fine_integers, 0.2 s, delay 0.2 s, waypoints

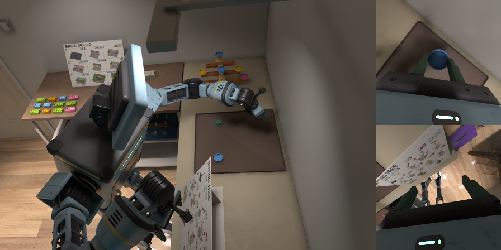R 431 -199 403, 0 0 -100, 0 -100 0, 110. L 549 560 146, 33 38 -86, 73 -68 -1, 47. Base. Camera 727 -471 1274, -35 56 -75, 91 39 -12
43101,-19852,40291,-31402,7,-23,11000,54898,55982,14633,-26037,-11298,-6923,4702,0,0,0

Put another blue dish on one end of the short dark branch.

43094,-19877,40308,-31416,8,-13,11000,51338,60057,16531,-24945,-12925,-6534,3902,-70,-26,2
